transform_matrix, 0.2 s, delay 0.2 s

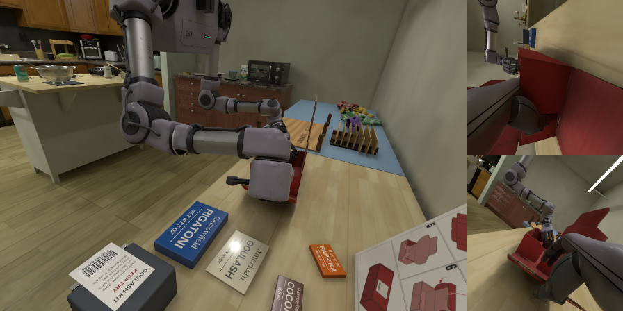R 437 -221 904, -2 41 -91, -4 91 41, 45, tips 15 18 124, 23 77 125, 5 78 125, -13 76 121, -34 77 110. L 458 116 850, 72 -13 -68, 12 99 -5, 0, tips 13 -44 123, 21 -58 127, 5 -55 125, -11 -51 122, -29 -51 109. Base. Camera 504 -727 1241, -30 85 -44, 93 37 7
right matrix: -0.999 -0.044 -0.016 0.437 -0.047 0.909 0.413 -0.221 -0.004 0.414 -0.910 0.904; gripper: 0.045; thumb: 0.015 0.018 0.124; index: 0.023 0.077 0.125; middle: 0.005 0.078 0.125; ring: -0.013 0.076 0.121; little: -0.034 0.077 0.110
left matrix: -0.684 0.124 0.719 0.458 0.045 0.991 -0.128 0.116 -0.728 -0.055 -0.683 0.850; gripper: 0.000; thumb: 0.013 -0.044 0.123; index: 0.021 -0.058 0.127; middle: 0.005 -0.055 0.125; ring: -0.011 -0.051 0.122; little: -0.029 -0.051 0.109
base: 0.000 0.000 0.000

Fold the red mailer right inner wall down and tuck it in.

right matrix: -0.999 -0.043 -0.019 0.433 -0.047 0.922 0.384 -0.163 0.001 0.385 -0.923 0.964; gripper: 0.049; thumb: 0.015 0.013 0.124; middle: 0.005 0.077 0.125; ring: -0.013 0.078 0.121; little: -0.034 0.079 0.110
left matrix: -0.689 0.124 0.714 0.457 0.085 0.992 -0.090 0.114 -0.720 -0.001 -0.694 0.838; gripper: 0.001; thumb: 0.018 -0.070 0.110; index: 0.019 -0.039 0.118; middle: 0.005 -0.047 0.122; ring: -0.010 -0.045 0.120; little: -0.029 -0.049 0.109
